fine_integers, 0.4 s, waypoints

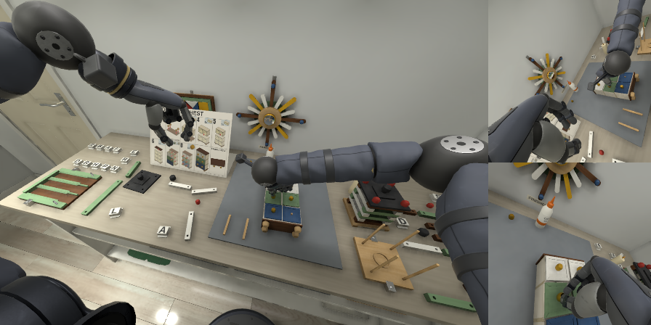R 522 -6 103, 0 0 -100, 88 -47 0, 0, tips 15 39 124, 16 54 126, 6 43 74, -10 40 66, -21 39 60. L 421 250 365, 0 0 -100, -82 58 0, 23, tips 15 -27 124, 24 -66 126, 7 -66 125, -10 -40 66, -21 -40 59. Base. Head 13 42. Camera 132 19 581, 73 17 -66, 22 -98 0
52187,-640,10311,-26956,-16089,10,0,1543,3915,12421,1636,5425,12552,621,4310,7390,-999,4034,6601,-2107,3924,5966,42095,24967,36532,14467,-27873,2,2334,1509,-2747,12435,2389,-6554,12553,657,-6607,12506,-993,-4019,6576,-2117,-3952,5916,0,0,0,2231,7257

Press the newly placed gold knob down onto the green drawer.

52187,-640,9711,-26958,-16088,8,0,1617,5634,11858,1931,3618,11895,620,4310,7190,-999,4034,6401,-2102,3883,5826,42076,24943,36518,14380,-27952,16,2311,1513,-2690,12431,2387,-6559,12552,654,-6612,12504,-1005,-4025,6559,-2086,-3954,5932,10,0,0,2228,7257
